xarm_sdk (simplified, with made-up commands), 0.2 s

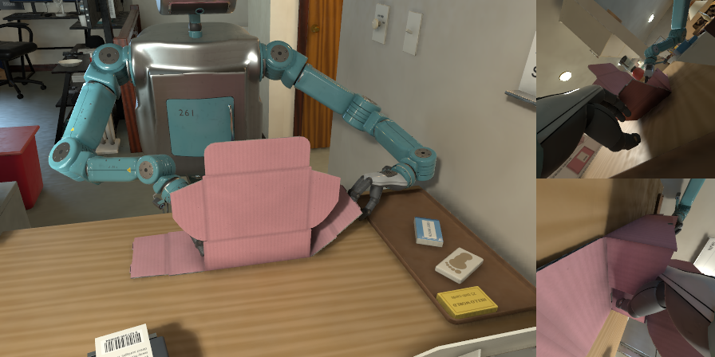R 625 -22 27, 81 -4 -59, 2 100 -5, 0, tips 18 46 123, 23 58 124, 4 56 124. L 563 348 49, 30 -58 -76, -24 72 -65, 35, tips 15 -22 124, 21 -72 125, 4 -72 125. Base. Camera 1363 -27 593, -87 17 -47, 18 98 1
right.set_servo_cartesian([625.5, -22.3, 26.9, -175.6, 53.9, -177.6])
right.set_gripper_position(0)
right.move_thumb(17.9, 45.6, 122.7)
right.move_index(23.4, 57.6, 123.9)
right.move_middle(4.1, 56.3, 124.4)
left.set_servo_cartesian([562.7, 347.9, 48.7, -139.6, 4.4, -157.9])
left.set_gripper_position(312)
left.move_thumb(15.0, -21.8, 124.2)
left.move_index(21.1, -71.9, 125.0)
left.move_middle(4.0, -72.2, 124.9)
base.move(0.0, 0.0, 0.0)

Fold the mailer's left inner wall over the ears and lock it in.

right.set_servo_cartesian([625.7, -22.7, 21.4, -175.1, 54.8, -177.1])
right.move_thumb(19.0, 75.1, 105.5)
right.move_index(20.1, 39.3, 115.3)
right.move_middle(4.6, 47.0, 119.4)
left.set_servo_cartesian([565.1, 318.5, 51.0, -137.8, 5.5, -157.8])
left.set_gripper_position(315)
left.move_thumb(14.8, -22.3, 124.2)
left.move_index(21.1, -72.0, 125.1)
left.move_middle(4.1, -72.4, 125.0)
